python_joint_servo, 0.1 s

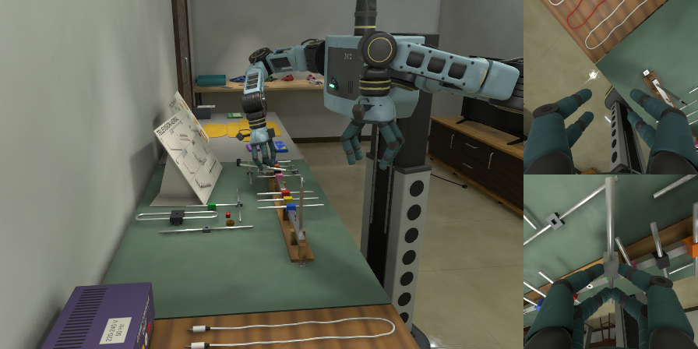R joints 78 71 -108 133 -100 67 15, 284 -200 120, -17 16 -97, -70 -72 0, 14, tips 19 -15 130, 19 16 131, -19 6 127, -19 -5 128. L joints 111 107 -95 132 -85 106 -31, 295 408 313, -2 1 -100, 56 -83 -2, 50, tips 19 33 131, 19 -33 131, -19 -33 131, -19 33 131. Torso joints 746. Base. Camera 817 1126 579, -34 -88 -33, -93 36 -1
right.servo_j([1.354, 1.242, -1.880, 2.316, -1.750, 1.176, 0.270])
right.gripper.move(0.014)
right.move_thumb(0.019, -0.015, 0.130)
right.move_index(0.019, 0.016, 0.131)
right.move_middle(-0.019, 0.006, 0.127)
right.move_ring(-0.019, -0.005, 0.128)
left.servo_j([1.932, 1.872, -1.659, 2.298, -1.477, 1.851, -0.532])
left.gripper.move(0.050)
left.move_thumb(0.019, 0.033, 0.131)
left.move_index(0.019, -0.033, 0.131)
left.move_middle(-0.019, -0.033, 0.131)
left.move_ring(-0.019, 0.033, 0.131)
torso.move(0.746)
base.move(0.000, 0.000, 0.000)

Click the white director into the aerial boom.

right.servo_j([1.347, 0.958, -1.897, 2.317, -1.783, 1.218, 0.278])
right.gripper.move(0.000)
right.move_thumb(0.019, 0.000, 0.124)
right.move_index(0.019, -0.008, 0.120)
right.move_middle(-0.019, -0.007, 0.120)
right.move_ring(-0.019, 0.008, 0.120)
left.servo_j([1.932, 1.874, -1.660, 2.298, -1.478, 1.850, -0.534])
left.move_thumb(0.019, 0.034, 0.131)
left.move_middle(-0.019, -0.032, 0.131)
left.move_ring(-0.019, 0.032, 0.131)
